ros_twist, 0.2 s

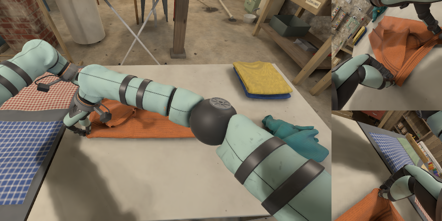R 483 235 15, 0 0 -100, -26 97 0, 0, tips 13 30 105, 17 42 106, 5 41 107. L 624 228 15, 0 -1 -100, 0 100 -1, 0, tips 12 -32 105, 17 -44 106, 4 -44 105. Base. Head -3 35. Camera 218 -4 442, 63 -4 -78, -5 -100 1

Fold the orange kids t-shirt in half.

right_twist: {linear: {x: 0.000, y: 0.000, z: 0.000}, angular: {x: 0.00, y: 0.00, z: 0.00}}
right_gripper: {position: 0.000}
right_thumb: {thumb_x: 0.000, thumb_y: 0.000, thumb_z: 0.000}
right_index: {index_x: 0.000, index_y: 0.000, index_z: 0.000}
right_middle: {middle_x: 0.000, middle_y: 0.000, middle_z: 0.000}
left_twist: {linear: {x: 0.000, y: 0.000, z: 0.000}, angular: {x: 0.00, y: 0.00, z: 0.00}}
left_gripper: {position: 0.000}
left_thumb: {thumb_x: 0.000, thumb_y: 0.000, thumb_z: 0.000}
left_index: {index_x: 0.000, index_y: 0.000, index_z: 0.000}
left_middle: {middle_x: 0.000, middle_y: 0.000, middle_z: 0.000}
cmd_vel: {linear: {x: 0.000, y: 0.000}, angular: {z: 0.00}}
head: {pan: 0.00, tilt: 0.00}
